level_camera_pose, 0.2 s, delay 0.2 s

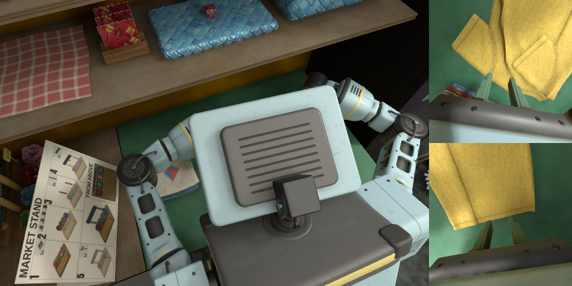R 302 893 647, -4 100 8, -55 -9 83, 35. L -1 891 503, -4 100 6, 55 7 -83, 35. Base. Camera 980, -3 86 52, 100 4 0
R575723412496600508445491583035 L500723376496600506555507417035 B500500500

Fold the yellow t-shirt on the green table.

R569725423498600504445495583035 L494726393498600502555503417035
